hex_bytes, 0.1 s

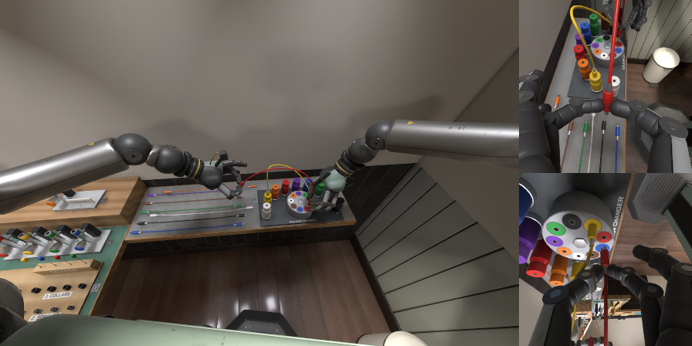R 192 537 382, -49 86 -13, 25 -1 -97, 1, tips 0 -10 146, 23 41 146, 0 9 147, -23 42 147. L -61 457 380, 77 62 14, 14 6 -99, 4, tips 0 13 129, 23 -78 145, 0 -9 130, -23 -78 145. Base. Camera 1512, 0 72 69, 100 0 0

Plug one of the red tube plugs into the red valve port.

80B8038258057E47FDFFF800800800800800800800800800800800800800800800800800800FFF800800800800800800800800800800800800800800800
